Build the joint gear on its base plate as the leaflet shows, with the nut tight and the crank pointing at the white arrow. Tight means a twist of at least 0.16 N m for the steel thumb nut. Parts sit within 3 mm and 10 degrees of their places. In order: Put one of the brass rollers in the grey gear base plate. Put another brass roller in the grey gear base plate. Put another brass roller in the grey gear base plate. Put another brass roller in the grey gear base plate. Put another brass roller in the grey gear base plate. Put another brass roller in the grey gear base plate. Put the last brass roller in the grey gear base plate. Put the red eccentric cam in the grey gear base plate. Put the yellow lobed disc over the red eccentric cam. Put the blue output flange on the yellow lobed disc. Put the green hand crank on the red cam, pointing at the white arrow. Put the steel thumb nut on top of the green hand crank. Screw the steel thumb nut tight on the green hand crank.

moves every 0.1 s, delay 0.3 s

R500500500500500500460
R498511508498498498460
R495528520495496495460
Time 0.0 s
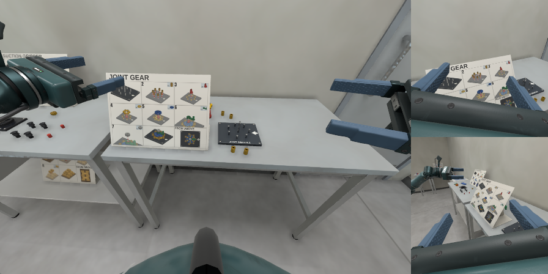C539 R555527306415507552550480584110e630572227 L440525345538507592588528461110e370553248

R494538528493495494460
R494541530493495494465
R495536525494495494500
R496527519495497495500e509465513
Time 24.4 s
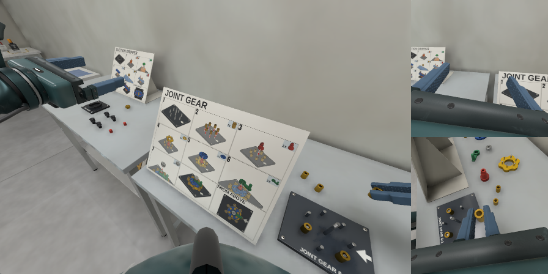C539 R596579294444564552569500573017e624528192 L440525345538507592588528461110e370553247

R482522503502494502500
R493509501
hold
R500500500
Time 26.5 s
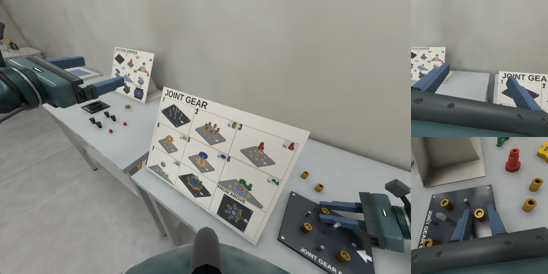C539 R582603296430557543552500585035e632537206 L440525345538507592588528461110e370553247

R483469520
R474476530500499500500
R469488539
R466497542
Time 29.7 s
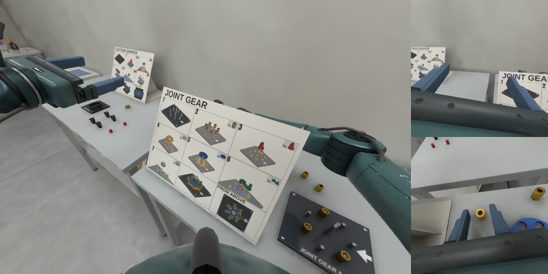C539 R496603385428557539548500588038e581557305 L440525345538507592588528461110e370553247

hold
hold
R501500500500500500462
hold
hold
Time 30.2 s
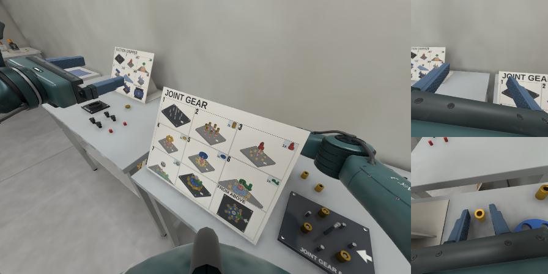C539 R495605386428557539548500588038e578560305 L440524345538507592588528461110e370553247

hold
hold
hold
R502489499
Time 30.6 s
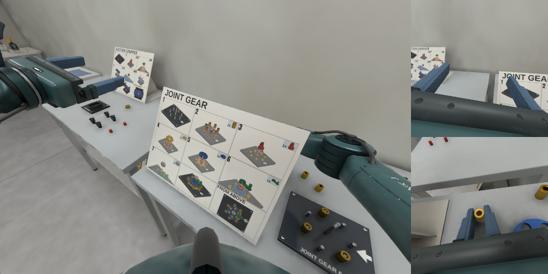C539 R495605386428557539548500588018e578560305 L440525345538507592588528461110e370553247

R505467497500499500500e513477502
R507451495500498500500e518468501
R509448492500496500500
R512452487500494500500
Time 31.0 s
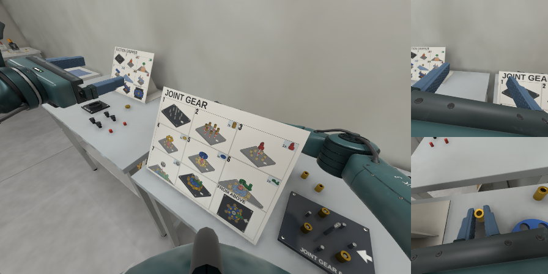C540 R496602386428557539548500588017e579559305 L440525345538507592588528461110e370553247

R518456483500493501500
R525464477500493501500
R532473472500493501500
R536483468500494501500
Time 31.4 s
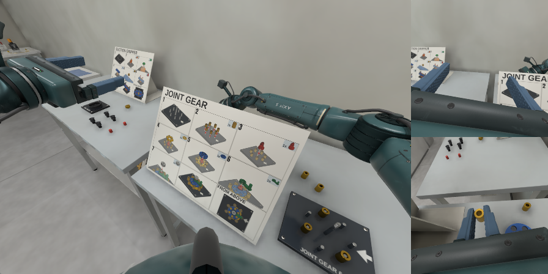C539 R501580381426557535542500591017e588546304 L440524345538507592588528461110e370553247

R538491466500496500500
R539497465
R539500465499498500500
R539503465499499500500
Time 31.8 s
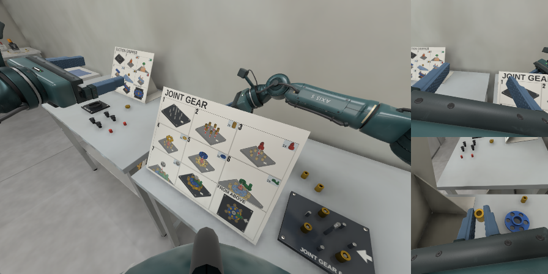C539 R515569368422556528534500594017e604542296 L440524345538507592588528461110e370553247

R539504465e532498460
R538504465
R538505464500500500500
R537506464499501499500
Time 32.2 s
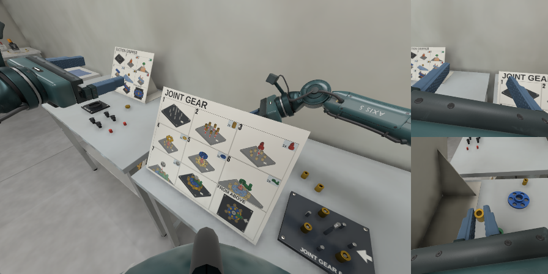C539 R533569352422557527533500594017e620542281 L440524345538507592588528461110e370553247

R537506464
R537506463500501500500
R536507462500502500500
R535507462499502500500
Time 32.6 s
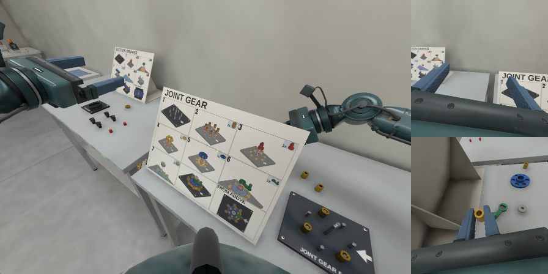C539 R549571336423557528534500594017e632542261 L440525345538507592588528461110e370553247

R535508462499501500500
R534509461500501500500
R534511460500501500500e496493446
R533512461499501500500
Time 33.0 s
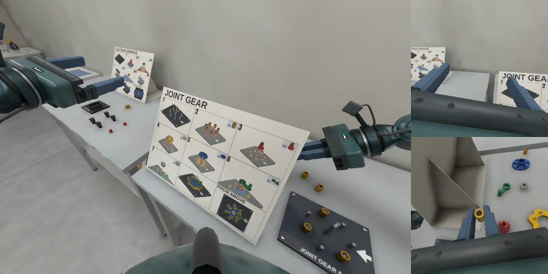C539 R565574320424557530537500593017e637540237 L440525345538507592588528461110e370553247

R531514461499501500500
R529521462
R525526464500501500500
R519530472
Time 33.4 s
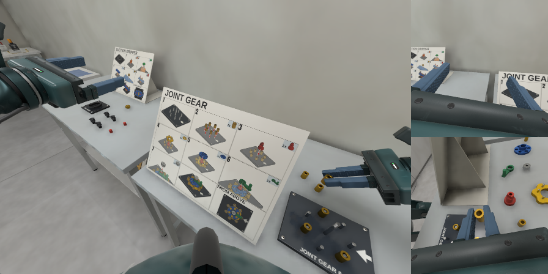C539 R579579302424557532539500592017e635536214 L440525345538507592588528461110e370553247

R510532483
R504526492e500505499
R502512497e500505499
Re500501500
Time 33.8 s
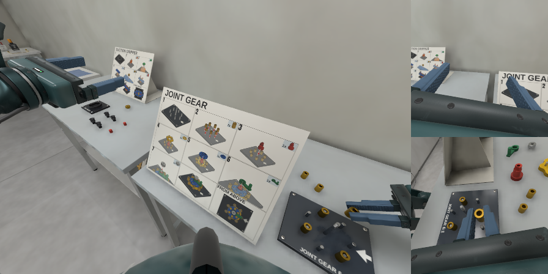C539 R589591289425557533540500591017e630534200 L440525345538507592588528461110e370553247

hold
hold
R499502500
R498504500
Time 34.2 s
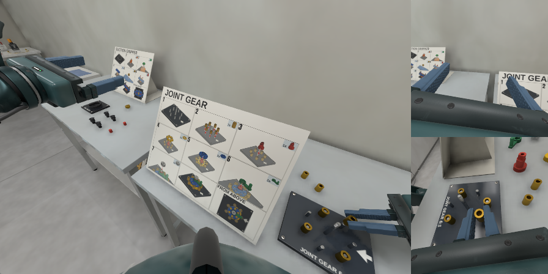C539 R589595287425557533540500592017e630535200 L440524345538507592588528461110e370553248

R499510500
R500515500
R500515500
R499512500
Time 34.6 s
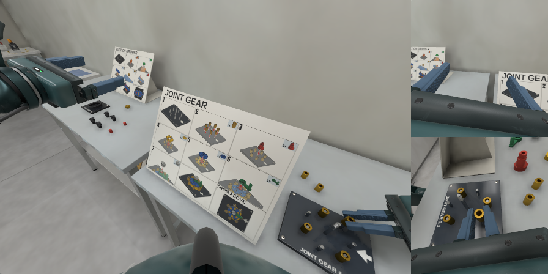C539 R589597287425557533540500592017e630535200 L440524345538507592588528461110e370553247

R499506500
R499502500
hold
hold
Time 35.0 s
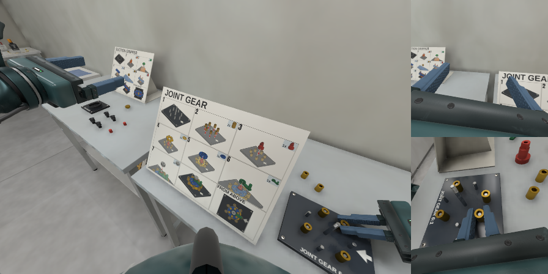C539 R589603287425557533540500592017e631536203 L440524345538507592588528461110e370553247

R500500500
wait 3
R500500500500500500521 L489510500494500499460e496487486
R501497501 L479520500489500499460e495491479
R505480504500503500500 L477523500488501499460e499507485
R510463509500507500500 L477523501487501498460e501516491
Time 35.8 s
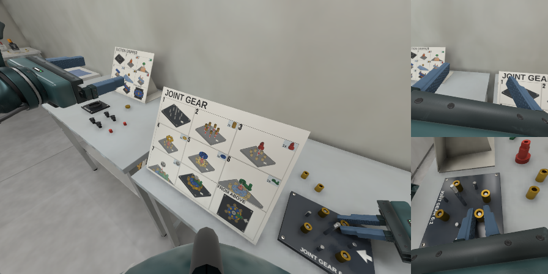C539 R589603287425557533540500592017e631536203 L439525345538508592588527461110e370553247

R518459514500508500500 L476522500487501498464
R525463519500507500500 L477522500487500498500
R531468523500507500500 L477523501487500499500
R532473525500507500500 L477523500487501499500
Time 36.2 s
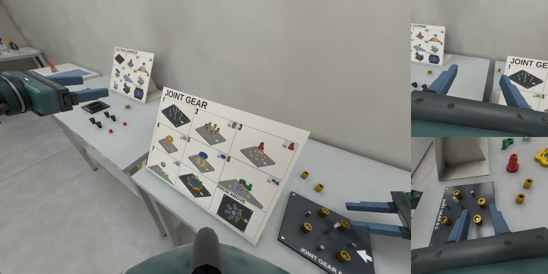C539 R592592290427557538546500589038e630535199 L429535345540525588588517456077e369554241

R528479522500507500500 L477522499487501498500
R522485517500505500500 L479521500488500498500
R513492509500503500500 L487512500493500499500
R504498503 L495504500
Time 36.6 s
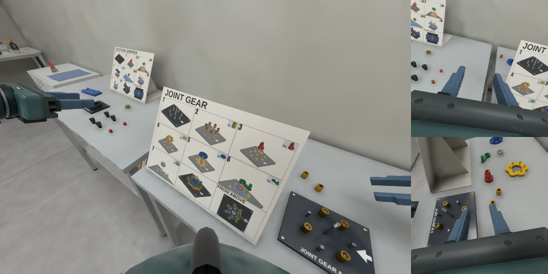C539 R606578300432558545555500583038e630534201 L419545345542540581588505452054e370559239

hold
hold
hold
B500502497
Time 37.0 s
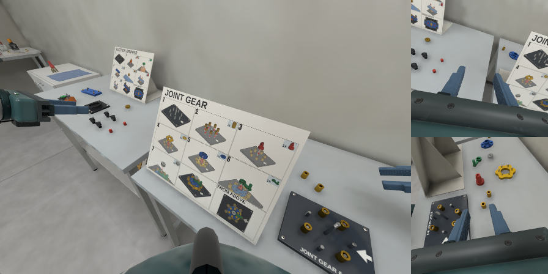C539 R610575303434558548558500581038e631534204 L414550345543547577588500452054e370559239

B499506492
B499511486
B499516480
B499520475
B499523471
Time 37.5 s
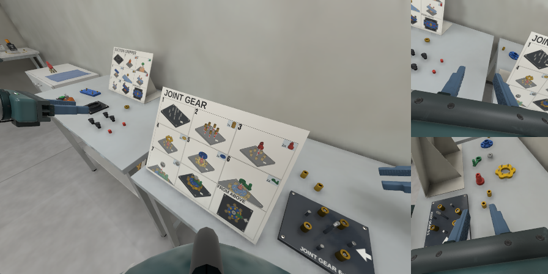C539 R610576303434558548558500581038e631534204 L414549345543547577588500452054e370559239

B498526467
B498529462
B498532459
B499534457
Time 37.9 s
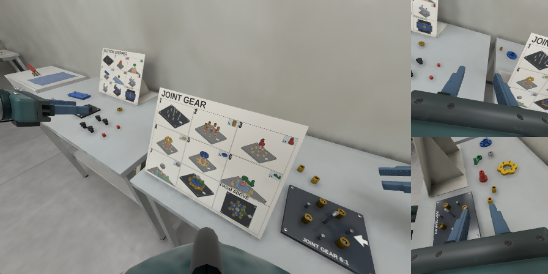C539 R610575303434558548558500581038e631534204 L414550345543547577588500452054e370559239

B499535455
B498536453
B498536452
B499537453
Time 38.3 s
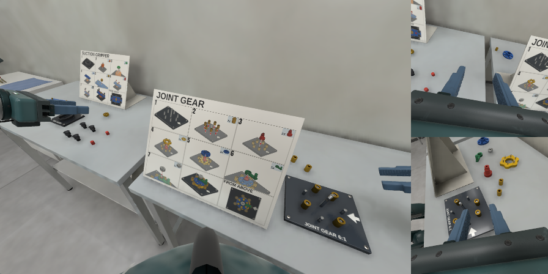C539 R610575303434558548558500581038e631534204 L414549345543547577588500452054e370559239

B499536454
B498535455
B498533457
R501500500 B498531460
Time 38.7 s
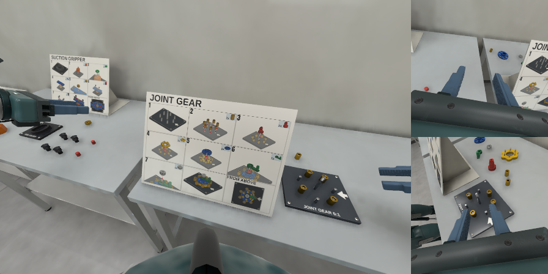C539 R610575303434558548558500581038e631534204 L414549345543547577588500452054e370559239

B499528464
B499525468
L501500500 B499521472
B498517477
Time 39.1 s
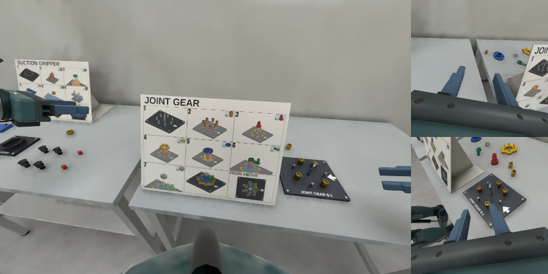C539 R610575303434558548558500581038e631534204 L414550345543547577588500452054e370559239

B499513482
B499509488
B500505494
hold
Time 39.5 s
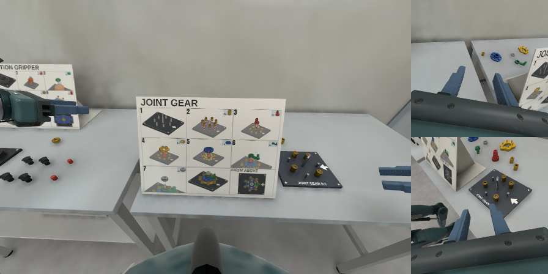C539 R610575303434558548558500581038e631534204 L414550345543547577588500452054e370559239

hold
hold
hold
hold
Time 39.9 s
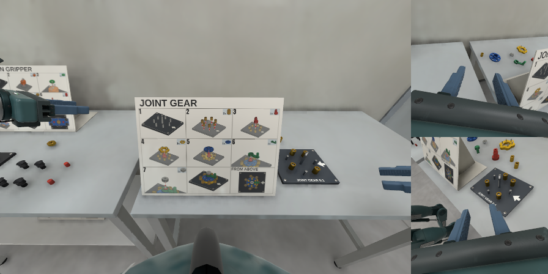C539 R610575303434558548558500581038e631534204 L414550345543547577588500452054e370559239

hold
Le503509504
Le505515507
L502501503e504512508
L511511515499501500500e501499513
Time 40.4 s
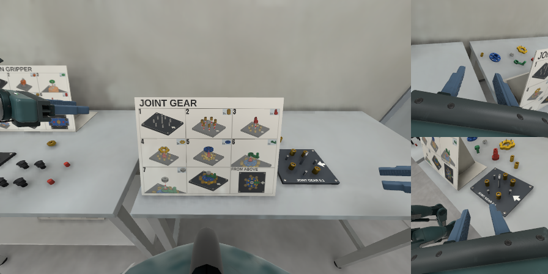C539 R610575303434558548558500581038e631534204 L414550345543547577588500452054e370559239

L519521528499501501500e504502525
L523526535499501501500e512515536
L526527537499501500500e518522540
L527526537499501501500e522522540
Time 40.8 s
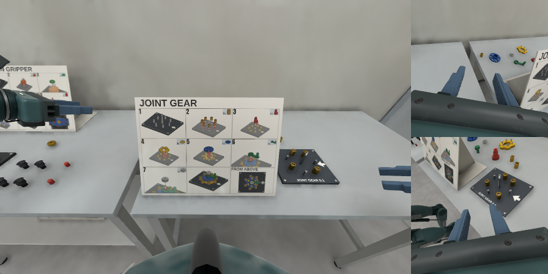C539 R610575303434558548558500581038e631534204 L416552348543547577587499451054e371563243

L527526537499501501500
L526527537499501501500
L526527536498501501500
L526527536498501501500
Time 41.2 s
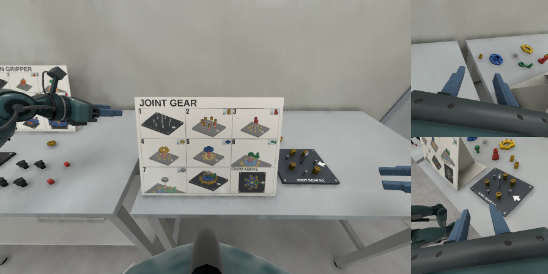C539 R610575303434558548558500581038e631534204 L427563364544549575586500450054e379570260

L526527537499501501500
L525528537499501501500
L525528537499501501500
L525527537499501501500
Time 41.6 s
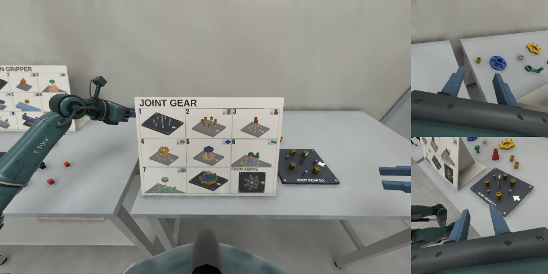C539 R610575303434558548558500581038e631534204 L439575380545552573585500448054e391577275

L525527536499501501500
L521525530
L516521522499500501500
L508513512
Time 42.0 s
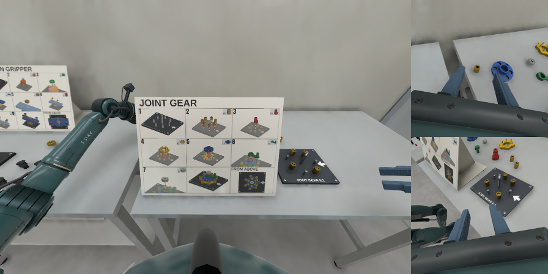C539 R610575303434558548558500581038e631534204 L450587396545554570584500446054e405579288

L502505504
L499501501
hold
L500501500500500500482
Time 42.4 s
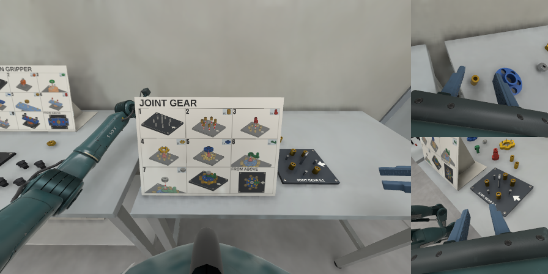C539 R610575303434558548558500581038e631534204 L457596406545556569583500445054e416577295

L500509503
L500519506
L502522506
L502519505
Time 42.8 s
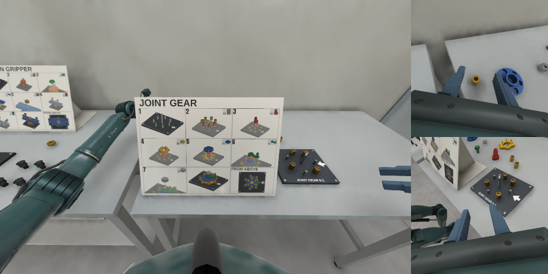C539 R610575303434558548558500581038e631534204 L457596407545556569584500445050e416577296

L501511503
hold
L500500500
hold
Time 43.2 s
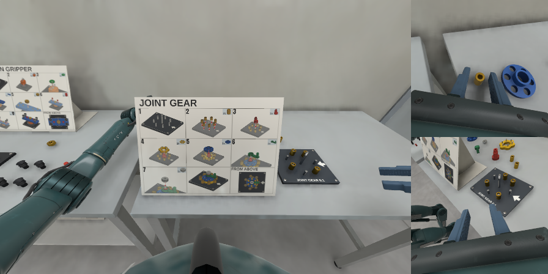C539 R610575303434558548558500581038e631534204 L458605409545556569584500445036e420578297

L500500500500500500464
hold
hold
hold
hold
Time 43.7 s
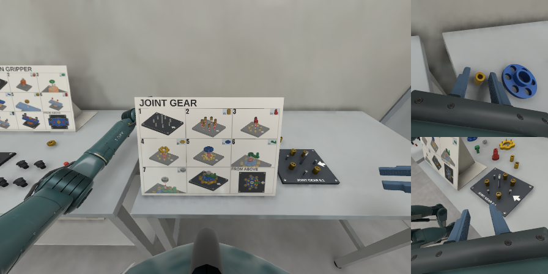C539 R610575303434558548558500581038e631534204 L458605409545556569584500445031e421578297

hold
L500498499
L500480495500504500500
L500460490500509500500
L502449487500513500500
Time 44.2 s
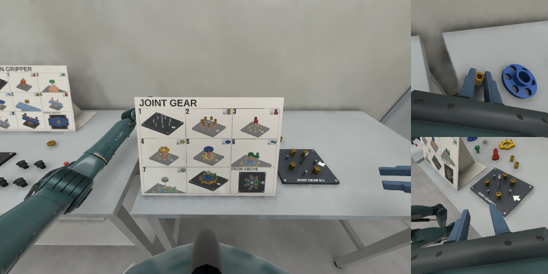C539 R610575303434558548558500581038e631534204 L458605409545556569584500445017e421578297

L505450485499515500500
L507450484500515500500e496481508
L508450483500515500500
L509450482500515499500
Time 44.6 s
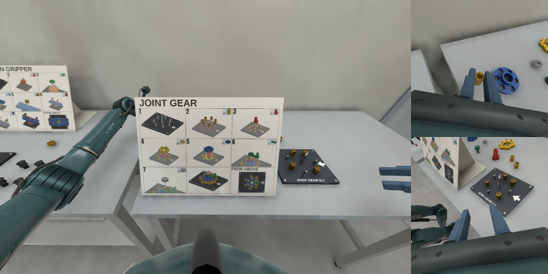C539 R610575303434558548558500581038e631534204 L458591405553556564577500436017e416574297

L509451481500514499500
L510453479500512500500
L512454477500511500500
L513456474500509500500
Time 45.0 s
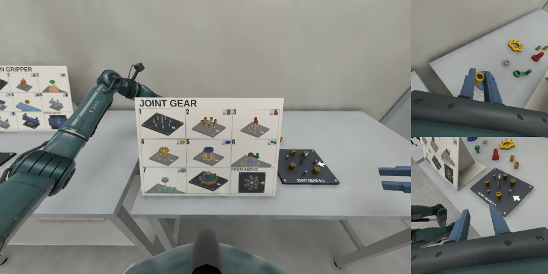C539 R610576303434558548558500581038e631534204 L461569398566556550560500420017e414565300

L514458472500506499500
L515461469500504499500
L516464466e496496499
L517469462500500500500e495499498
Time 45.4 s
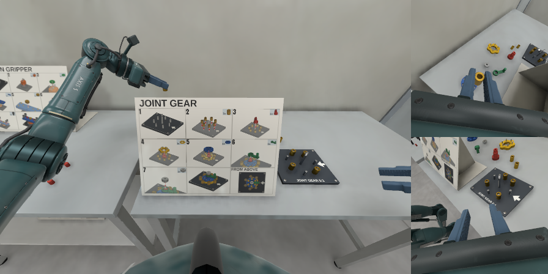C539 R610576303434558548558500581038e631534204 L466548387574556539546500411017e413556303

L518474460500498500500e493501496
L518480458499496500500
L519485456499494500500
L519490454499493500500
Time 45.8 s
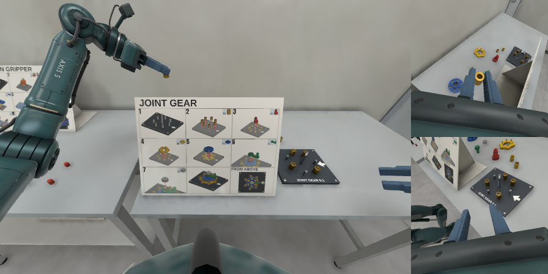C539 R610575303434558548558500581038e631534204 L473532372575555537544501410017e410554302

L518495453499493500500
L517501454499493500500
L517506456499494501500
L515512464499495501500
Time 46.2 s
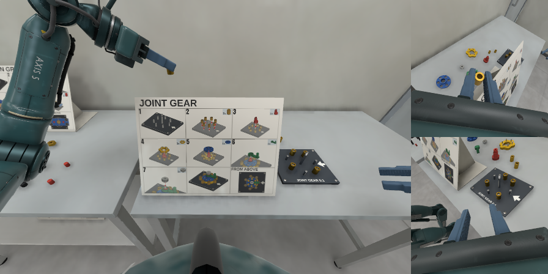C539 R610575303434558548558500581038e631534204 L482525352571556543552500414017e407554300

L512516473e502508499
L507512485
L502504496500500500500
hold
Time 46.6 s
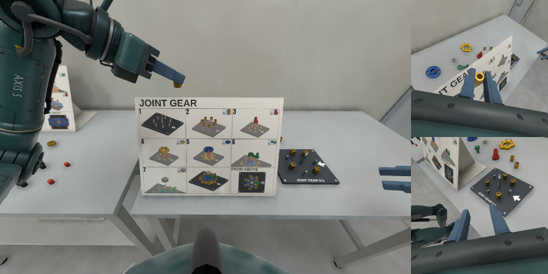C539 R610575303434558548558500581038e631534204 L489527333566557550560500420017e405554299

hold
hold
B500498501
B499496504
L501500500 B498493506
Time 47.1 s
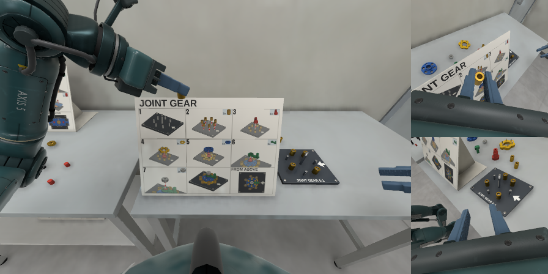C539 R610576303434558548558500581038e631534204 L490531330565557550561500420017e405556299

B497489509
B497486511
B496483514
B495480516
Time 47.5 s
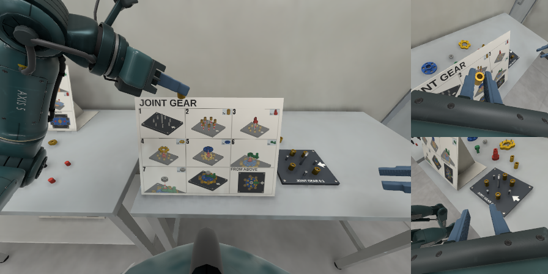C539 R610575303434558548558500581038e632534204 L490531330565557550561500420017e405556298

B495478519
B495476521
B494473523
B493470524
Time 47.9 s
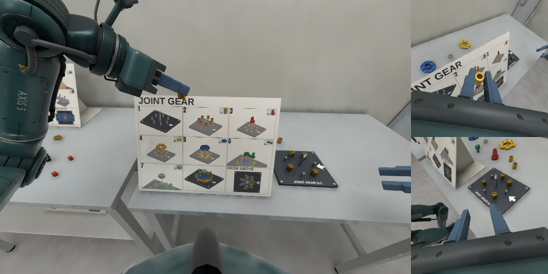C539 R610575303434558548558500581038e632534204 L490531330565557550561500420017e406556298

B493468526
B492467527
B492466529
B492464530
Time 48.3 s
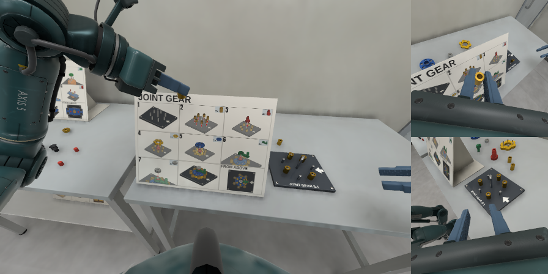C539 R610575303434558548558500581038e632534204 L490531330565557550561500420017e406556299

B492463531
B492462531
B492462532
B491461532
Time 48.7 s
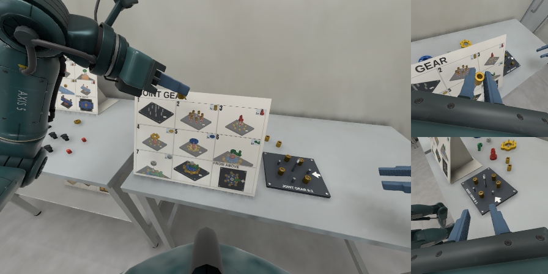C539 R610575303434558548558500581038e632534204 L490531330565557550561500420017e406556299

B491462532
B492462532
B492462532
B492463531
